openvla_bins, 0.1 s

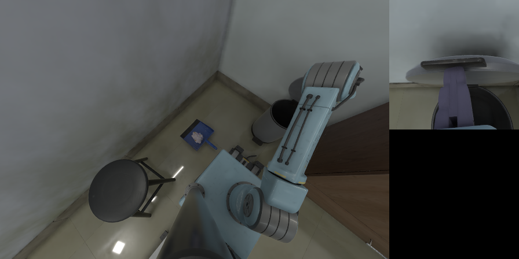R 717 -255 697, 50 -49 71, 82 53 -20, 0. Camera 1161, 0 -36 -93

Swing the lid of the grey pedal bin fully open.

132 124 130 129 129 128 1
